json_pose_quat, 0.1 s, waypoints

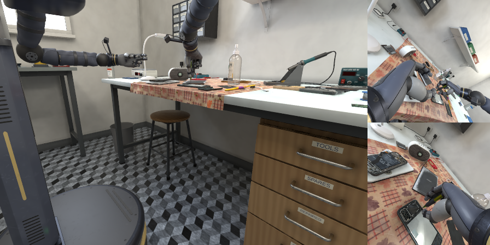R 600 -20 816, 12 11 -99, 81 56 16, 23, tips 15 27 124, 24 66 126, 6 66 126, -10 40 66, -21 39 60. L 470 230 905, 29 -96 0, -96 -29 0, 35, tips 15 -22 124, 24 -72 125, 6 -72 125, -10 -40 66, -22 -39 59. Base. Camera -69 -724 856, 63 72 -29, 75 -66 0
{"right": {"position": [0.600, -0.020, 0.816], "rotation": [0.027, 0.464, 0.882, 0.075], "gripper": 0.023, "thumb": [0.015, 0.027, 0.124], "index": [0.024, 0.066, 0.126], "middle": [0.006, 0.066, 0.126], "ring": [-0.010, 0.040, 0.066], "little": [-0.021, 0.039, 0.060]}, "left": {"position": [0.470, 0.230, 0.905], "rotation": [0.421, 0.567, -0.422, 0.569], "gripper": 0.035, "thumb": [0.015, -0.022, 0.124], "index": [0.024, -0.072, 0.125], "middle": [0.006, -0.072, 0.125], "ring": [-0.010, -0.040, 0.066], "little": [-0.022, -0.039, 0.059]}, "base": [0.000, 0.000, 0.000]}

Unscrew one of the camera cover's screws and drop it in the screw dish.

{"right": {"position": [0.599, -0.020, 0.807], "rotation": [0.043, 0.663, 0.745, 0.061], "gripper": 0.024, "index": [0.024, 0.066, 0.125], "middle": [0.006, 0.066, 0.125], "ring": [-0.010, 0.040, 0.065], "little": [-0.021, 0.039, 0.059]}, "left": {"position": [0.471, 0.230, 0.904], "rotation": [0.419, 0.568, -0.424, 0.568], "thumb": [0.016, -0.023, 0.124], "index": [0.024, -0.071, 0.125], "little": [-0.021, -0.039, 0.059]}, "base": [-0.001, 0.000, -0.001]}
